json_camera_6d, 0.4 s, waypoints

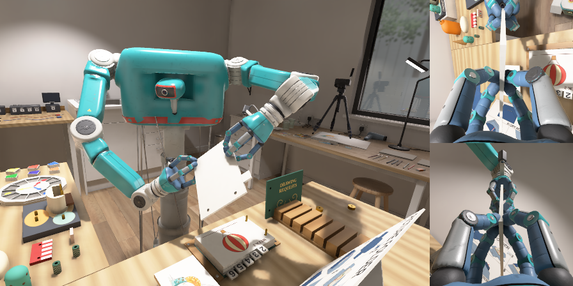R -54 60 675, 78 -52 -35, -34 11 -93, 5, tips 0 -9 120, 9 0 119, 0 9 119, -10 0 120. L 38 26 605, -72 68 16, 21 0 98, 5, tips 0 10 120, 9 0 119, 0 -9 120, -10 0 120. Base. Camera 477, 5 -96 -29
{"right": {"position": [-0.054, 0.060, 0.675], "rotation": [-0.527, -0.845, 0.091, -0.343, 0.114, -0.932], "gripper": 0.005, "thumb": [0.000, -0.009, 0.120], "index": [0.009, 0.000, 0.119], "middle": [0.000, 0.009, 0.119], "ring": [-0.010, 0.000, 0.120]}, "left": {"position": [0.038, 0.026, 0.605], "rotation": [-0.662, -0.737, 0.137, 0.208, -0.005, 0.978], "gripper": 0.005, "thumb": [0.000, 0.010, 0.120], "index": [0.009, 0.000, 0.119], "middle": [0.000, -0.009, 0.120], "ring": [-0.010, 0.000, 0.120]}, "base": [0.000, 0.000, 0.000]}

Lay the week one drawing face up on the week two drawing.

{"right": {"position": [-0.052, 0.060, 0.674], "rotation": [-0.526, -0.845, 0.091, -0.341, 0.112, -0.933], "gripper": 0.000, "thumb": [0.000, 0.007, 0.109], "index": [-0.015, 0.000, 0.101], "middle": [0.000, -0.014, 0.102], "ring": [0.014, 0.000, 0.102]}, "left": {"position": [0.037, 0.026, 0.605], "rotation": [-0.663, -0.736, 0.138, 0.208, -0.004, 0.978], "gripper": 0.012, "thumb": [0.000, 0.014, 0.120], "index": [0.012, 0.000, 0.120], "middle": [0.000, -0.012, 0.121], "ring": [-0.014, 0.000, 0.121]}, "base": [0.000, 0.000, 0.000]}
